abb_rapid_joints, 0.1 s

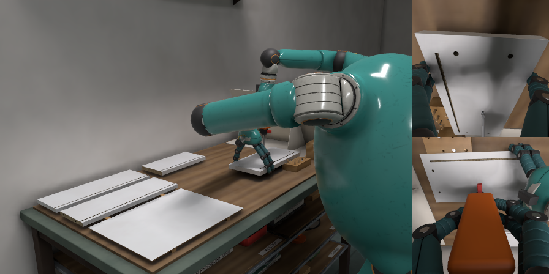R joints 102 59 -68 104 93 -91 -30, 492 -137 198, 10 1 -99, -13 99 0, 35, tips 0 -26 145, 12 26 146, -12 26 146. L joints 88 29 -68 89 -102 81 81, 471 -46 47, 1 -18 -98, 99 10 -1, 126, tips 0 77 144, 12 -78 145, -12 -77 145. Torso joints 451. Base. Camera -387 979 480, 71 -66 -24, -68 -73 -3
T_ROB_R: MoveAbsJ [101.6,59.1,-68.4,103.9,93.3,-91.3,-29.9], vmax, fine, tool0;
T_ROB_R: g_MoveTo 35.3;
T_ROB_R: Set_thumb [0.0,-26.2,144.7];
T_ROB_R: Set_index [11.5,26.4,146.4];
T_ROB_R: Set_middle [-11.5,25.9,146.3];
T_ROB_L: MoveAbsJ [87.8,29.4,-67.9,88.5,-102.2,80.8,81.2], vmax, fine, tool0;
T_ROB_L: g_MoveTo 126.1;
T_ROB_L: Set_thumb [0.0,77.4,143.6];
T_ROB_L: Set_index [11.5,-77.9,144.8];
T_ROB_L: Set_middle [-11.5,-76.7,145.0];
Set_torso [451.0];
Set_base [0.0,0.0,0.0];

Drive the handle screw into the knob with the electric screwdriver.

T_ROB_R: MoveAbsJ [101.3,59.0,-68.6,103.9,93.2,-91.0,-29.9], vmax, fine, tool0;
T_ROB_R: g_MoveTo 20.5;
T_ROB_R: Set_thumb [0.0,5.9,130.6];
T_ROB_R: Set_index [11.5,-2.4,135.5];
T_ROB_R: Set_middle [-11.5,-1.9,135.4];
T_ROB_L: MoveAbsJ [87.9,29.4,-67.9,88.5,-102.3,80.8,81.2], vmax, fine, tool0;
T_ROB_L: g_MoveTo 122.7;
T_ROB_L: Set_thumb [0.0,63.4,148.3];
T_ROB_L: Set_index [11.5,-67.3,148.9];
T_ROB_L: Set_middle [-11.5,-66.7,148.6];
Set_base [0.0,-0.1,0.0];
